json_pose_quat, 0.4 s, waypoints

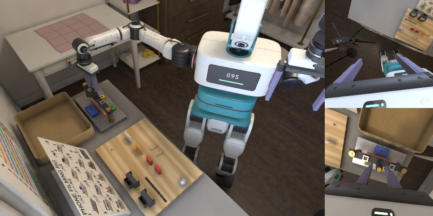R 161 -702 196, 0 0 -100, -35 -94 0, 47. L 325 183 536, 0 0 -100, 0 -100 0, 128. Base. Camera 915 -40 1052, -63 -22 -75, -32 95 -1
{"right": {"position": [0.161, -0.702, 0.196], "rotation": [0.002, 0.984, -0.179, 0.001], "gripper": 0.047}, "left": {"position": [0.325, 0.183, 0.536], "rotation": [0.001, 1.000, 0.001, 0.000], "gripper": 0.128}, "base": [0.000, 0.000, 0.000]}

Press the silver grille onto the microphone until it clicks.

{"right": {"position": [0.178, -0.669, 0.253], "rotation": [0.001, 0.993, -0.121, -0.002]}}
